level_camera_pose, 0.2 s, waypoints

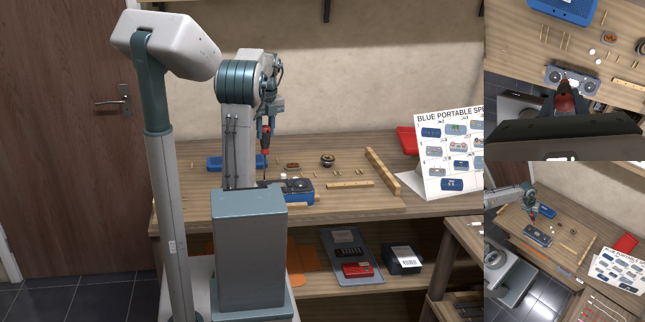R 61 559 1165, -2 100 -2, 90 2 44, 31. Base. Camera 820, -1 49 87, 100 2 0
R515640541498600498590502544031 B500500500

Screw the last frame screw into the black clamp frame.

R515638541499600498571502570000
